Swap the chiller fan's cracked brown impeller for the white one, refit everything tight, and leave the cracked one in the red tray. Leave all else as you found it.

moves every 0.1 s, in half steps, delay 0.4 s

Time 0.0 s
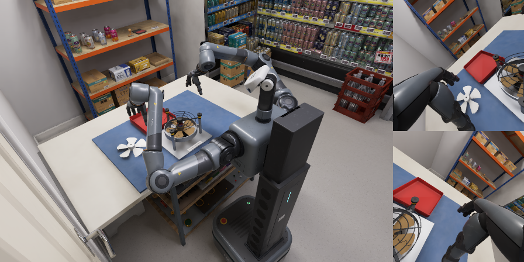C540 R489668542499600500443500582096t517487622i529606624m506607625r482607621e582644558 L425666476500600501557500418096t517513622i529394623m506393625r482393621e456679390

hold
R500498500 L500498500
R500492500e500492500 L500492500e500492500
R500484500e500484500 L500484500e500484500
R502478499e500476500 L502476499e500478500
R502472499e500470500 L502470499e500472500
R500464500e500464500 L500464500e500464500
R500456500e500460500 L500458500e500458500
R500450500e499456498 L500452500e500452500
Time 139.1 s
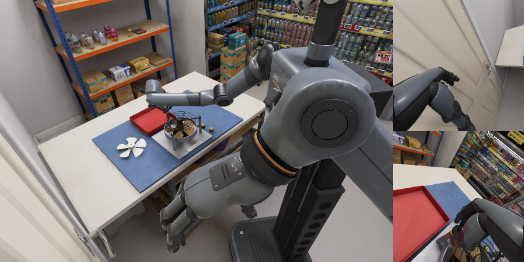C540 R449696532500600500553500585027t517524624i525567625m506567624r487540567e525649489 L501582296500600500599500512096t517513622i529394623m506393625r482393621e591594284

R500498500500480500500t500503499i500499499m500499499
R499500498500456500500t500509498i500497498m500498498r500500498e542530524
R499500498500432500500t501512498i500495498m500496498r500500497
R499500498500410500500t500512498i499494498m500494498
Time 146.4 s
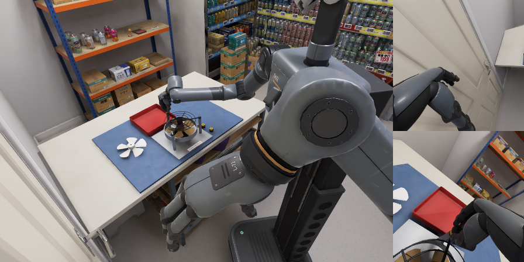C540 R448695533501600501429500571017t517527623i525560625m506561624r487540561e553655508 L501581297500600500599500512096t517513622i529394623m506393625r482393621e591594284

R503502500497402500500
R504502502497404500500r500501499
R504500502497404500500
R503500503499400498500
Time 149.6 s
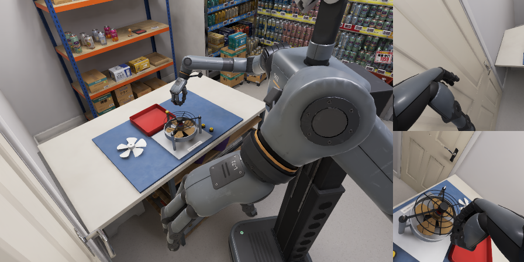C540 R472686535500600501425501433017t517527623i525559624m506561624r487542557e568634530 L501581297500600500599500512096t517513622i529394623m506393625r482393621e591594284

R592554520500590500500e592548393
R577580518500580500500e557560380
R560602514500572500500
R539612508499562498500
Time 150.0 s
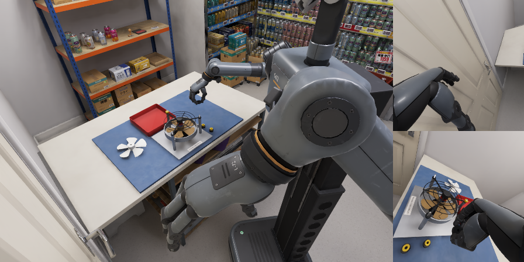C540 R495688539500600500402500482017t517527623i525559624m506561624r487542557e603637520 L501581297500600500599500512096t517513622i529394623m506393625r482393621e591594284

R521610503500552497500e477552422
R507596499500542497500e473534457
R499578496502532499500e477522480
R498558494500520500500e485512495
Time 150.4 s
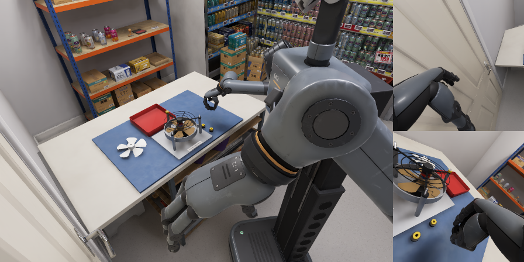C540 R515706543499600500412499547017t517527623i525559624m506561624r487542557e616648496 L501582297500600500599500512096t517513622i529394623m506393625r482393621e591594284

R500538497500510500500t501507499i500496499m500497499e491504505
R500522500500504500500t500501500i500499500m500499500e496498511
R500512497t500499500i500501500m500501500e499496511
R502506499t500499500i500502500m500502500e500498506
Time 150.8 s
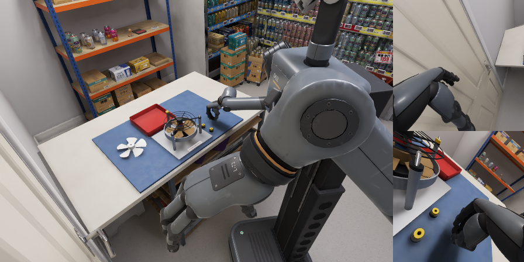C540 R517724543500600500429500570017t517527623i525559624m506561624r487542557e611656485 L501582297500600500599500512096t517513622i529394623m506393625r482393621e591594284

Rt500498500i500502500m500503500
Rt500498500i500503500m500503500
Rt500496500i501509500m500507500r500499504
Rt501498500r500499505
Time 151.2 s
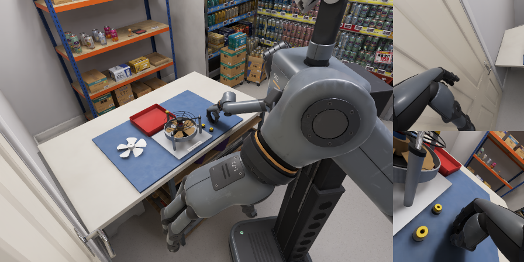C540 R517729543500600500431500572020t516524624i525560625m506562625r487542557e610656487 L501581297500600500599500512096t517513622i529394623m506393625r482393621e591594284

R500496500t501501500r500498506
R500488500r500499505
R500476500r500500504
R500462500500494500500
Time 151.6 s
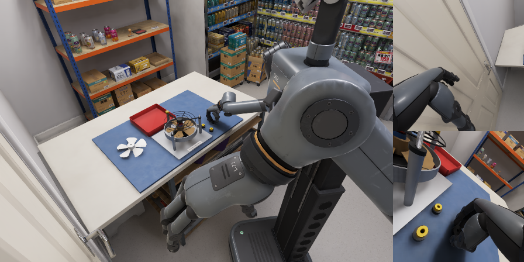C540 R517729543500600500431500572029t516522623i525567625m506567624r487541559e610656487 L501582297500600500599500512096t517513622i529394623m506393625r482393621e591594284

R500446500499486498500r500500502
R496426498499478498500
R486408496500470500500
R469396492500462500500
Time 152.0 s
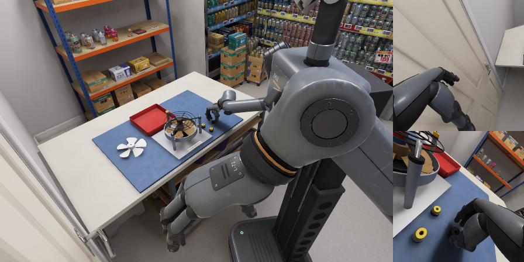C540 R517725543500600500431500572030t517523623i526570625m506570625r487540565e611656487 L501582297500600500599500512096t517513622i529394623m506393625r482393621e591594284

R448396487499456498500t500503500i500496500m500497500
R423412482499448498500t500502500i500498500m500499500
R402432479500440500500t500507499i500496499m500497499r500500498
R387456480500434500500t500501500i500499500m500499500r500501500
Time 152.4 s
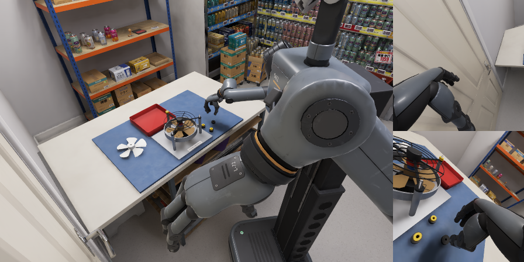C540 R514707543500600500418500558030t517523623i526570625m506570625r487540567e617647496 L501582297500600500599500512096t517513622i529394623m506393625r482393621e591594284

R381476482500434500500t500504499i500497499m500498499r500500499
R377488480498442501500t500500501i500499500m500499500r500500501
R377496480498452501500t500502500i500499500
R381498482500458503500t500507498i500497499m500497499r500500498
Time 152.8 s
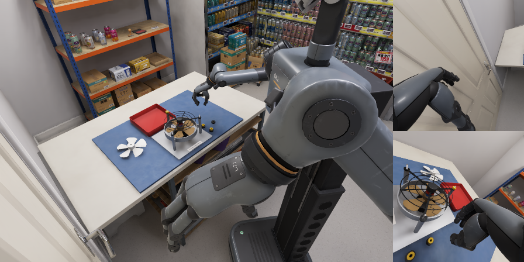C540 R496690539501600501402501520023t517528623i525567624m506568624r487540566e610635518 L502582297499600500599500512096t517513622i529394623m506393625r482393621e591594284

R388496484500462503500t500501500i500501500m500500501r500500501
R407496488501466502500t500497501i500501501m500500501r500500501
R425500491501472502500
R454508493498482501500
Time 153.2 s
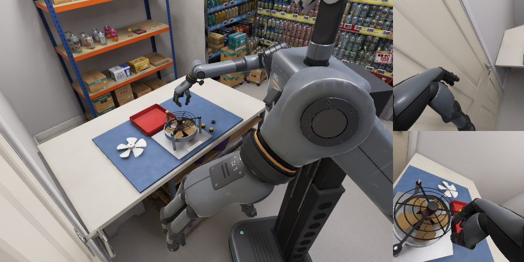C540 R469688535501600500402501479020t517529623i525565624m506566624r487540567e583628532 L501581297499600500599500512096t517513622i529394623m506393625r482393621e591594284

R478512496498490501500
R493508498
hold
hold
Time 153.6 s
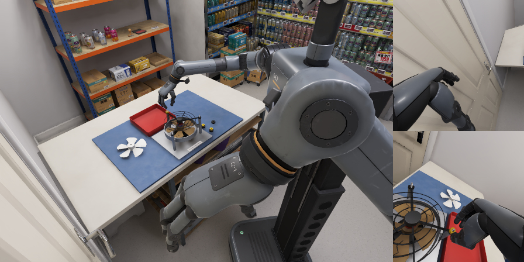C540 R450688532501600500410501456021t517528624i525566625m506566625r487540567e559628531 L501582297500600500599500512096t517513622i529394623m506393625r482393621e591594284

hold
hold
hold
hold
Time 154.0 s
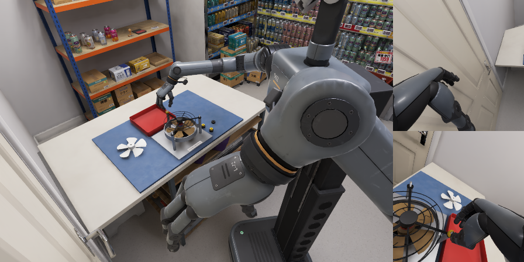C540 R449690532501600500412500453021t517528624i525566625m506566625r487540567e555630530 L501582297500600500599500512096t517513622i529394623m506393625r482393621e591594284

R500500500
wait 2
R498510501
R498522501
R498532501
R498534501t500504500i500496500m500497500
R500528500t500506500i499494500m500495500
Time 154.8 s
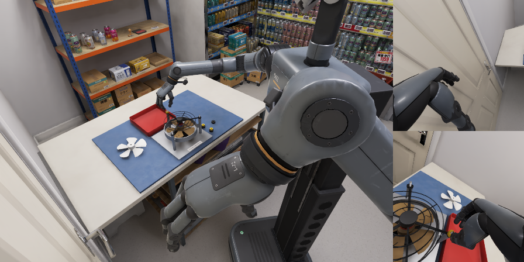C540 R449690532501600500411500454021t517528624i525566625m506566625r487540567e555630530 L501582297500600500599500512096t517513622i529394623m506393625r482393621e591594284

R500518500i499493500m500495500
Rt500505500i499493500m500495500
Rt500500499i500497500m500495500
Rt500502499i500497499m500499499
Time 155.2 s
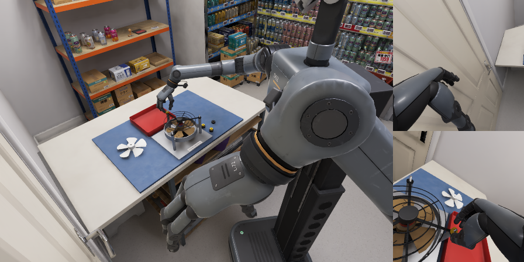C540 R448696532501600499411500453020t517529624i525565625m506565625r487540567e553632528 L501582297500600500599500512096t517513622i529394623m506393625r482393621e591594284

Rt500507498i500496498m500499499r500500499
Rt501510497i500495498m500498498r500500497
Rt501509498
Rr500500497
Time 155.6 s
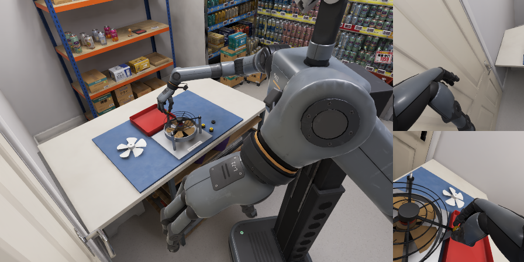C540 R448698532501600500411500453011t517532624i525559626m506560625r487540567e553633527 L501582297500600500599500512096t517513622i529394623m506393625r482393621e591594284

R500490500r500500497
R502478499r500500497
R502468499t502508498m500497499r500500497
R504466502500504500500t502509498r500500497
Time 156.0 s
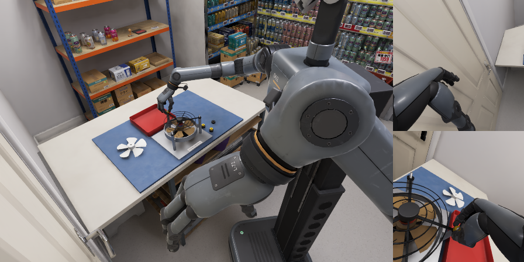C540 R448698532501600500411500453009t516533623i524558625m506560624r487540565e553633527 L501582297500600500599500512096t517513622i529394623m506393625r482393621e591594284

R521466503500514500500
R543472507500526500500r500501498
R576484514500534500500
R604496515499540498500
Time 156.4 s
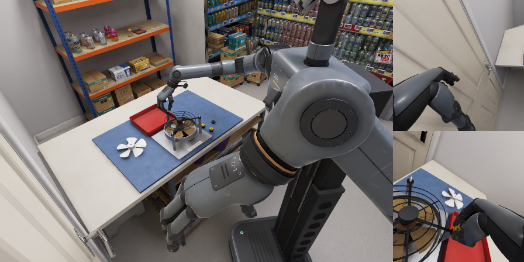C540 R449694532500600500411500454009t517533624i524558625m506560624r487540561e554632528 L501582297500600500599500512096t517513622i529394623m506393625r482393621e591594284

R616500518499542498500i499494499r500501498
R618502519500542500500
R619502521500542500500
R618504522499546498500
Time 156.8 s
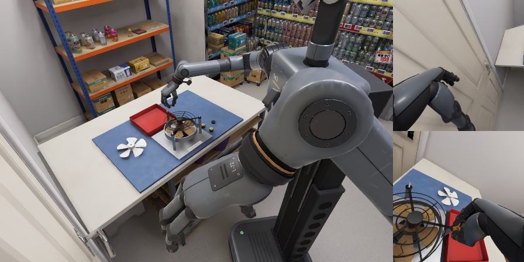C540 R455688533500600500406500466009t517534624i525559625m506560624r487541558e567628533 L501582297500600500599500512096t517513622i529394623m506393625r482393621e591594284

R618512522499560498500e617534430
R613522523500572497500e602554408
R602546522502566499500
R585572518502552499500
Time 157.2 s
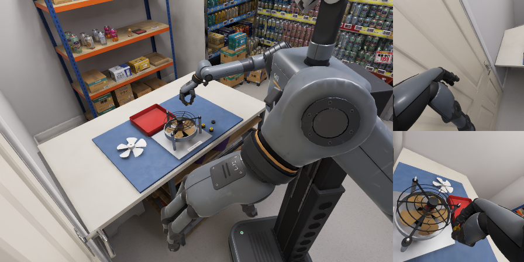C540 R480688537500600500400500497009t517534624i525559626m506560624r487542556e595626530 L502581297500600500599500512096t517513622i529394623m506393625r482393621e591594284

R557590514499540498500
R531594508499532498500
R513584502502526499500
R503566500502520499500
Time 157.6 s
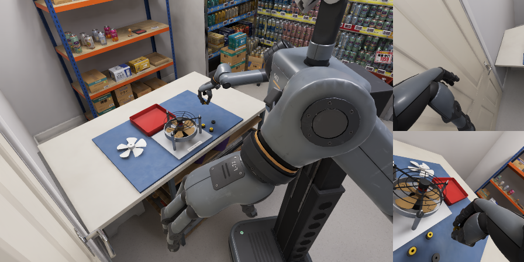C540 R508692542500600500411500546009t517534624i525559626m506560624r487542556e616635512 L502581297500600500599500512096t517513622i529394623m506393625r482393621e591594284

R500542500500514500500
R500526500500508500500
R500512500500504500500
R500504500
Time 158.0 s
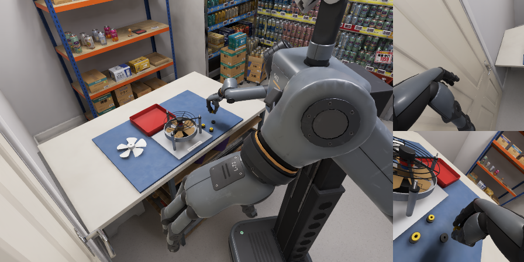C540 R517711544500600500426500567009t517534624i525559626m506560624r487542556e617647497 L501582297500600500599500512096t517513622i529394623m506393625r482393621e591594284

hold
hold
hold
hold
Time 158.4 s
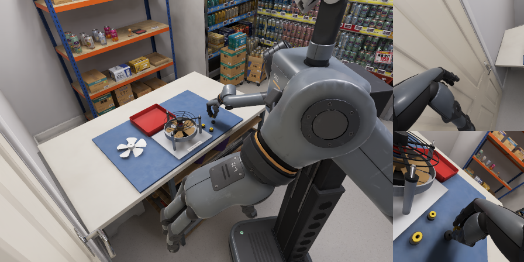C540 R517718543500600500431500572009t517534624i525559626m506560624r487542556e614651493 L501582297500600500599500512096t517513622i529394623m506393625r482393621e591594284

R502510499
R502518496
R502522496
R502520499
R502518499
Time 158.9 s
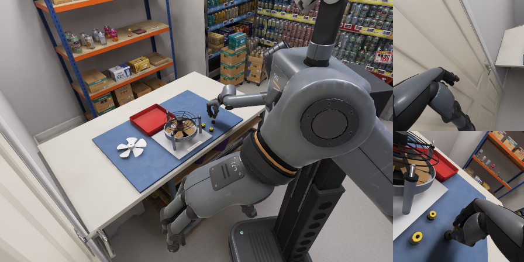C540 R517718543500600500431501572009t517534624i525559626m506560624r487542556e614651492 L501582297500600500599500512096t517513622i529394623m506393625r482393621e591594284

R502514499t501506498i500495498m500498499r500501500
R500512500t500502500i500498500m500499500r500501500
R500510500t500499500i500501500m500501500r500499500
R500506500t500499500i500501500m500502500r500499500
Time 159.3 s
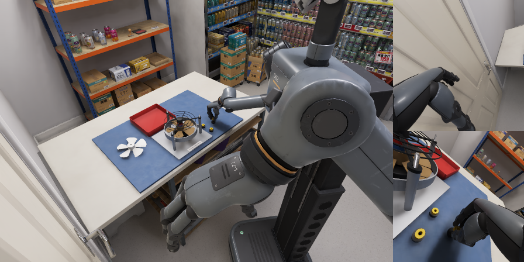C540 R518722543501600500431501572009t517534624i525559626m506560624r487542556e614652491 L501582297500600500599500512096t517513622i529394623m506393625r482393621e591594284

Rt500499500i500502500m500502500
Rt500498500i500503500m500503500
Rt500495500i501507500m500505500r500500502
Rt500496500i501506499r500499505
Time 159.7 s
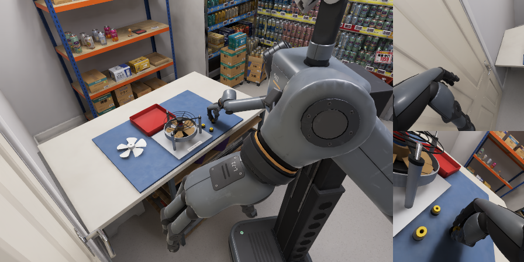C540 R518725543500600500431501572011t517532624i525559626m506560625r486543556e613653490 L501582297500600500599500512096t517513622i529394623m506393625r482393621e591594284

Ri500504499m500502500r500499507
R500492500i500501499r500499506
R500482500i500499500r500499505
R500470500i500499500
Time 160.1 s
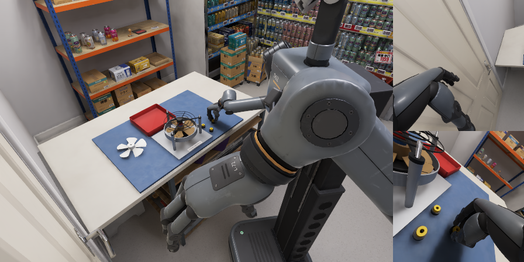C540 R518726543500600500431501572017t517530624i525563626m506564625r487542557e613653490 L501582297500600500599500512096t517513622i529394623m506393625r482393621e591594284

R500460500r500500502
R499442498500502500500t500501500e515482514
R497424497e516480518
R486408491500502500500e507484520
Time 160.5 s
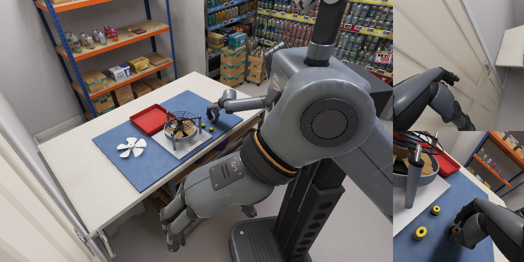C540 R518724543501600500431501572022t517527624i525566625m506566625r487540564e613653490 L501582297500600500599500512096t517513622i529394623m506393625r482393621e591594284

R476400481500504500500t500499500i500501500e496492522
R455404470502504499500t500493500i501506500m500506500
R436422458500504497500t500492500i501507500m500507500
R420444448499506498500m500506500
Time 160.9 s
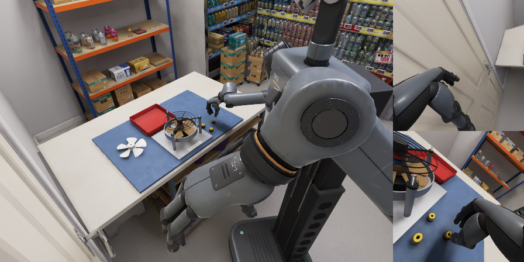C540 R517711543500600500432500573021t517528624i525566625m506566625r487540566e616649493 L501582297500600500599500512096t517513622i529394623m506393625r482393621e591594284

R409464442500506500500i500503500
R403482438500506500500e400536513
R403494438e396530509
R410498440500504500500e401526499
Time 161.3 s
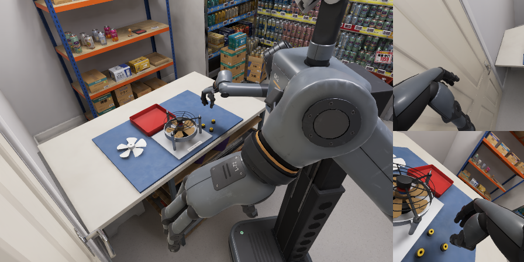C540 R508692537500600500434500575031t517523624i526571625m506571625r487540566e611651498 L502581297499600500599500512096t517513622i529394623m506393625r482393621e591594284

R419498446
R431498454500502500500
R443500462500502500500
R461506473
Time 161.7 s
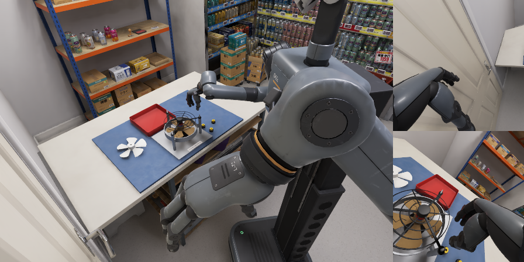C540 R487687524500600500437500578036t517520624i526573625m506573625r487540566e590659501 L501582297500600500599500512096t517513622i529394623m506393625r482393621e591594284

R477512486
R489512494
hold
hold
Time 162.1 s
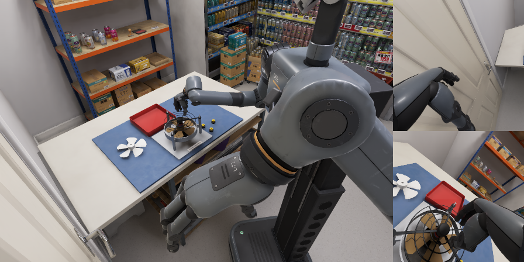C540 R471687514501600500439501579036t517520624i526573625m506573625r487540566e573662499 L501582297500600500599500512096t517513622i529394623m506393625r482393621e591594284

R503500500500502500500
hold
hold
R500510500
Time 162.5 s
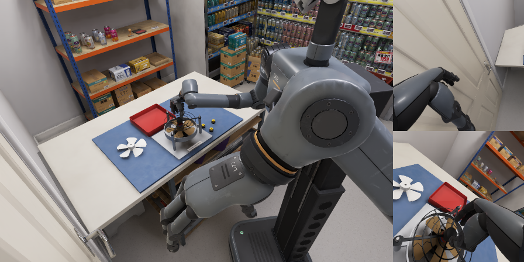C540 R467689512501600500439501579036t517520624i526573625m506573625r487540566e570663498 L501582297500600500599500512096t517513622i529394623m506393625r482393621e591594284

R501522502
R504532502
R503536500t500505500i500496500m500497500
R500528500t500507500i499494500m500495500
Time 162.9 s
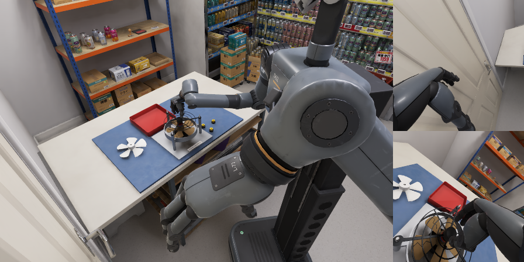C540 R468689512501600500440501580036t517520624i526573625m506573625r487540566e570663498 L501582297500600500599500512096t517513622i529394623m506393625r482393621e591594284

R500518500t500507500i499494500m500495500
Rt500501500i499494500m500495500
Rt501504499i500497499m500499500
Rt501512497i500494498m500496498r500500498
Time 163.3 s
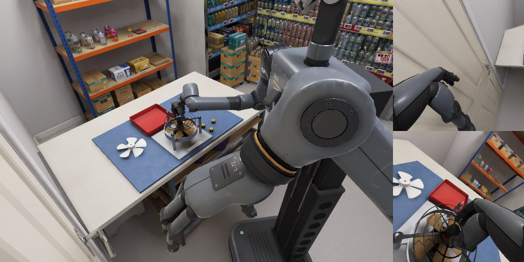C540 R468695512501600500440501580035t517521624i526573625m506573625r487540566e571663497 L501582297500600500599500512096t517513622i529394623m506393625r482393621e591594284

Rt502520494i499492497m500494497r500500497
Rt502521494i499491497m500492497
Ri499490498r500500497
Rt502519495r500500497
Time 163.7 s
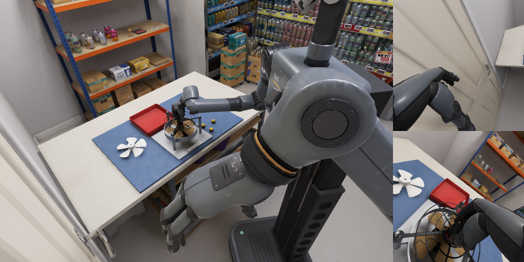C540 R468697512501600500440500580028t517524624i525568625m506568625r487540566e572663497 L501582297500600500599500512096t517513622i529394623m506393625r482393621e591594284

R500488503
R500478503r500500497e498496510
R498466501
R503462503
R509458516i499490497r500501498
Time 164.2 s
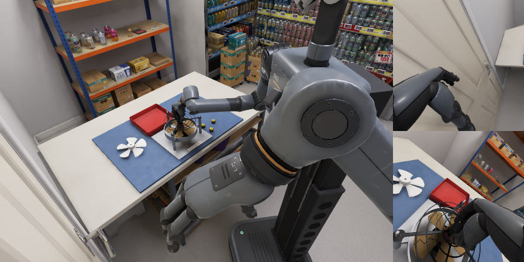C540 R468697512501600500440500580025t516526624i525568625m506568624r487540562e572663497 L501582297500600500599500512096t517513622i529394623m506393625r482393621e591594284

R517458535500498500500
R531472563
R546490590500498500500r500501499
R555500606500498500500e562476531
